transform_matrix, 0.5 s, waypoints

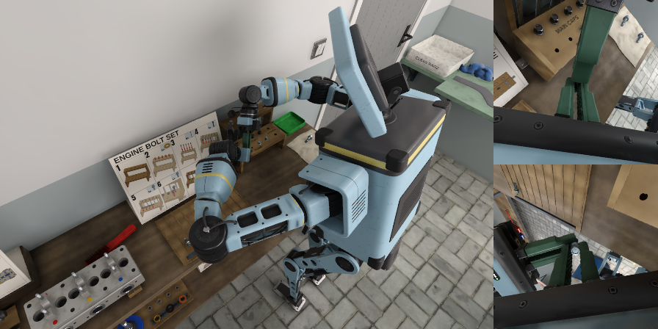R 418 160 185, -45 48 -76, 19 -78 -60, 13. L 405 182 169, 12 -68 -72, -88 -42 25, 6. Base. Camera -86 753 1002, 42 -50 -76, -71 -70 7
right matrix: 0.874 0.192 -0.446 0.418 0.414 -0.776 0.477 0.160 -0.255 -0.601 -0.757 0.185; gripper: 0.013
left matrix: 0.467 -0.876 0.122 0.405 -0.601 -0.415 -0.683 0.182 0.649 0.246 -0.720 0.169; gripper: 0.006
base: 0.000 0.000 0.000

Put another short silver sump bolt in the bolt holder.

right matrix: 0.874 0.193 -0.445 0.418 0.413 -0.777 0.475 0.160 -0.254 -0.599 -0.759 0.186; gripper: 0.000
left gripper: 0.026
